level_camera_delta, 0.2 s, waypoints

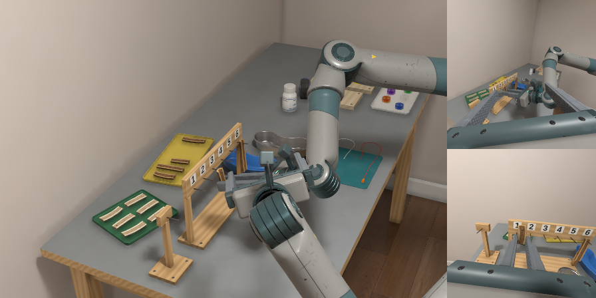R -31 853 1216, -86 30 42, 45 5 89, 21. L 56 669 998, -1 27 96, 97 -24 8, 128. Base. Camera 1051, -2 53 85, 100 4 0

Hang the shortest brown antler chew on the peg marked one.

R488510485502500512497 L500500501500500500500 B500500500
